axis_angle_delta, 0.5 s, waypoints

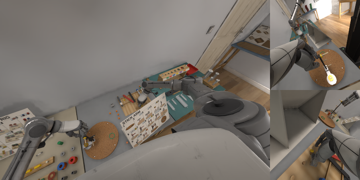R 503 -282 32, 0 0 -100, -35 94 0, 17, tips 16 27 123, 17 74 124, 7 47 80, -11 43 71. L 381 228 215, -21 -1 -98, -8 100 0, 11, tips 16 -37 134, 24 -64 135, 7 -64 135, -11 -65 131. Base. Head -24 52. Camera 124 -31 851, 56 -25 -79, -41 -91 0

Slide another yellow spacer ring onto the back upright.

right position: 0.0 0.0 2.4; rotation: 0.85 0.53 -0.05 0.1; gripper: 1.7; thumb: 0.1 0.0 0.0; index: 0.0 0.0 0.0; middle: 0.0 0.0 0.0; ring: 0.0 0.0 -0.1
left position: 0.0 0.0 0.0; rotation: -0.88 -0.47 0.00 0.1; gripper: 1.1; thumb: 0.0 0.0 0.0; index: 0.0 0.1 0.0; middle: 0.0 0.0 0.0; ring: 0.0 0.0 0.0
base: 0.0 0.0 0.0
